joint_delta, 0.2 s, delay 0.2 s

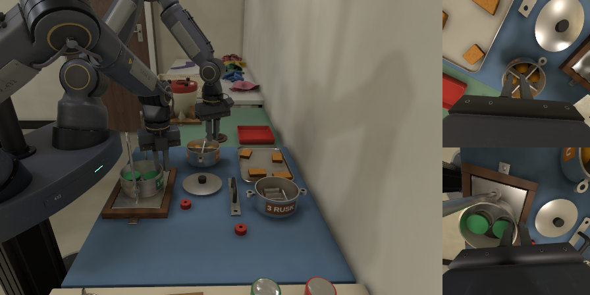R joints -31 66 29 95 -53 54 -37, 322 153 76, 0 0 -100, 78 62 0, 14. L joints 21 28 -2 109 -29 39 -43, 405 361 99, 0 0 -100, -66 -75 0, 14. Torso joints 491. Base. Camera 704 -469 502, -27 85 -45, 95 31 1

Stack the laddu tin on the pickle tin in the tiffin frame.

L559517592473447532162500 B500500500
